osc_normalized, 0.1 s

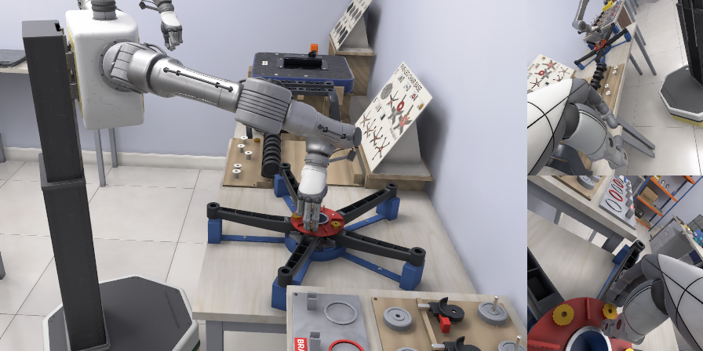R 479 -497 884, 0 0 -100, -64 -77 0, 27, tips 15 29 134, 26 72 136, 7 72 136, -10 44 71. L 365 579 1092, 0 0 -100, -17 99 0, 4, tips 17 -36 122, 19 -66 124, 7 -47 80, -11 -43 71. Base. Camera -117 -1516 1620, 36 81 -46, 92 -38 4

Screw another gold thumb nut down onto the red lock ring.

[-0.006, -0.003, 0.002, -0.005, 0.004, 0.339, 0.46, 0.000, 0.000, 0.000, 0.000, 0.000, 0.000, 0.000, 0.000, 0.000, 0.000, 0.000, 0.000, 0.000, 0.000, 0.000, 0.000, 0.000, 0.000, 0.93, 0.000, 0.000, 0.000, 0.000, 0.000, 0.000, 0.000, 0.000, 0.000, 0.000, 0.000, 0.000, 0.000, 0.000, 0.000]
